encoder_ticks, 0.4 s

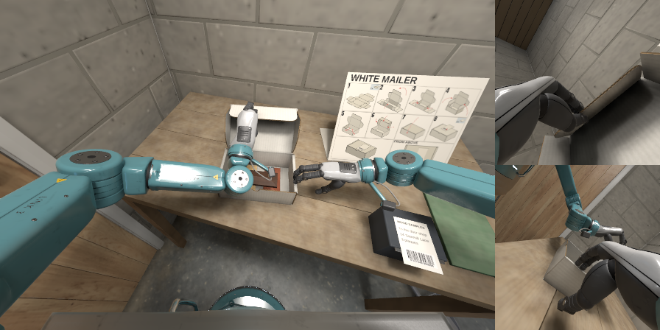R joints 63 67 -81 102 150 -38 -95, 438 -183 67, 11 49 -86, 16 85 50, 73, tips 15 3 124, 21 91 125, 4 91 125. L joints 75 14 -102 94 -47 -85 108, 605 -14 202, 95 -11 -30, -30 3 -95, 0, tips 16 -38 124, 22 -50 125, 8 -51 125. Torso joints 271. Base. Head 0 52. Camera 156 1 520, 62 0 -78, 0 -100 0
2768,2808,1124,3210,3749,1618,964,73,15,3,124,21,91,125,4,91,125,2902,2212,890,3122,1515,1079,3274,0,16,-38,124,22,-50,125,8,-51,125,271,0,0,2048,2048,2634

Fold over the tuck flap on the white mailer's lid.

2780,2801,1102,3202,3719,1623,993,58,15,3,124,21,90,125,4,74,125,2942,2250,974,3299,1731,1049,3108,0,16,-42,123,21,-47,124,7,-49,124,270,0,0,2048,2049,2634
